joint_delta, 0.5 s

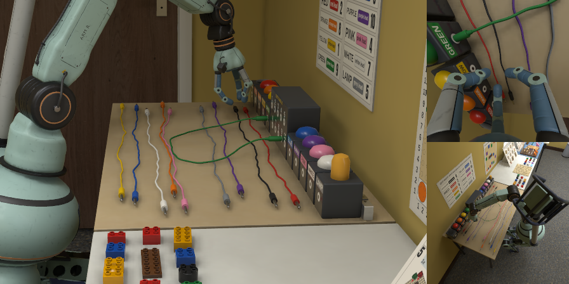R joints -11 10 95 -14 49 -93, 546 58 812, 24 -10 -97, -35 92 -18, 30, tips 0 -23 146, 20 11 146, -20 11 146. Torso joints 26. Base. Camera -372 -1710 1292, 41 86 -29, 90 -43 1

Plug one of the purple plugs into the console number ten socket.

R436558415516577345500t500500500i500500500m500500500
